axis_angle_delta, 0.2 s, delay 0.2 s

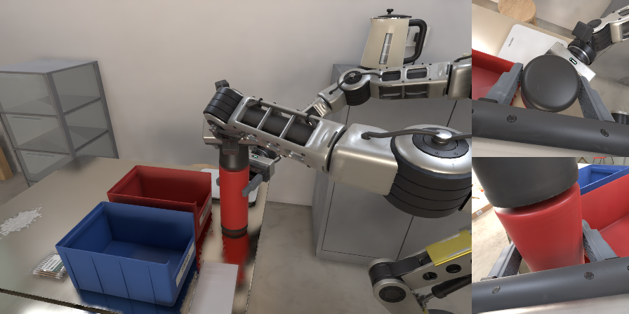R 627 -48 134, 41 89 -17, 91 -42 0, 72. L 626 -57 246, 9 -75 -65, -99 -13 0, 73. Camera 504 530 523, 18 -87 -46, -98 -20 0

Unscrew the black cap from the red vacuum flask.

right position: 0.0 0.4 -0.1; rotation: -0.14 -0.20 0.97 0.8; gripper: 6.4
left position: -0.3 -0.2 -1.7; rotation: 0.19 -0.02 -0.98 5.3; gripper: 6.3
